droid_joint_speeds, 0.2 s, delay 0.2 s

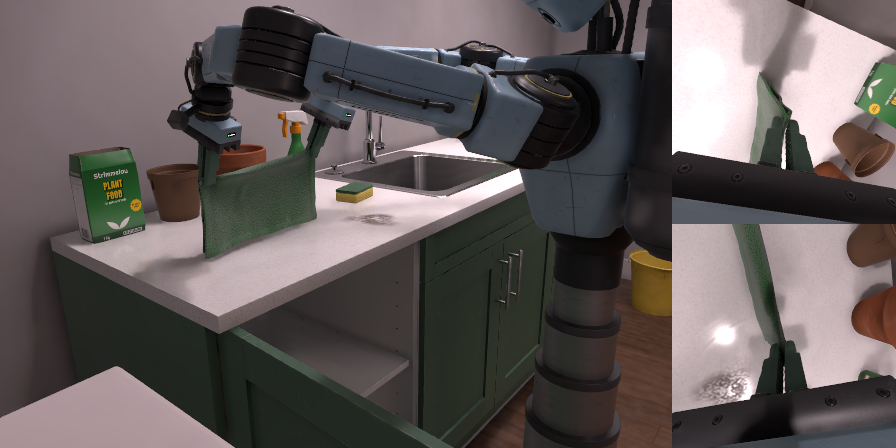R joints 99 3 -90 61 -90 72 -35, 588 58 1073, 31 25 -92, 95 2 32, 5. L joints 117 51 -117 83 100 -69 -60, 572 351 1071, 33 -4 -94, 94 3 33, 6. Torso joints 288. Camera -272 924 1277, 65 -70 -30, -74 -67 -3

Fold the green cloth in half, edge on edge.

[-0.01, 0.28, -0.19, 0.97, -0.48, -0.18, 0.80, 1.00, 0.05, 0.51, -0.09, 0.86, -0.57, 0.19, 0.50, 0.95, 0.000]
